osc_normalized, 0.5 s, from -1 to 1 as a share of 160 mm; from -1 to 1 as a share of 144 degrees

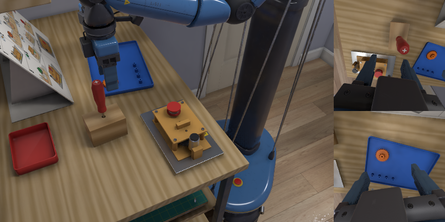R 461 -249 156, 0 0 -100, 0 -100 0, 94. L 577 -12 227, 0 0 -100, -31 -95 0, 56. Base. Camera 863 533 723, -46 -53 -72, -75 66 0

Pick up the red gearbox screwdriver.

[0.000, 0.000, 0.000, 0.000, 0.000, 0.000, -1.00, 0.084, -0.185, -0.063, 0.000, 0.000, 0.033, -0.19, 0.000, 0.000, 0.000]
